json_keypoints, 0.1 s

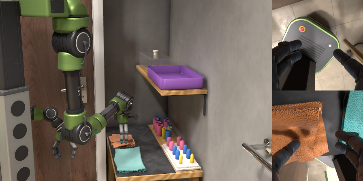R 465 -157 790, -4 -4 -100, -68 -73 5, 62, tips 0 -40 146, 12 39 147, -12 39 147. L 258 60 703, 0 0 -100, 45 -89 0, 56, tips 0 37 145, 12 -36 147, -12 -36 146. Base. Camera -868 -1265 1480, 77 59 -24, 61 -79 0
{"right": {"points": [469.2, -152.2, 909.9, 492.6, -127.1, 787.8, 437.0, -187.0, 792.3], "thumb": [0.0, -40.1, 145.7], "index": [11.5, 38.9, 146.9], "middle": [-11.5, 38.8, 146.6]}, "left": {"points": [257.4, 60.2, 822.8, 274.8, 26.6, 702.8, 240.6, 94.0, 702.8], "thumb": [0.0, 36.8, 145.3], "index": [11.5, -35.9, 146.7], "middle": [-11.5, -35.9, 146.4]}, "base": [0.0, 0.0, 0.000]}

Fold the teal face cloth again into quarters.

{"right": {"points": [467.7, -154.0, 909.0, 489.3, -131.1, 785.6, 431.5, -193.3, 793.4], "thumb": [0.0, -42.2, 145.7], "index": [11.5, 40.2, 146.9], "middle": [-11.5, 40.0, 146.6]}, "left": {"points": [257.4, 60.5, 822.8, 274.8, 26.8, 702.8, 240.6, 94.2, 702.8], "index": [11.5, -36.4, 146.8], "middle": [-11.5, -36.2, 146.4]}}
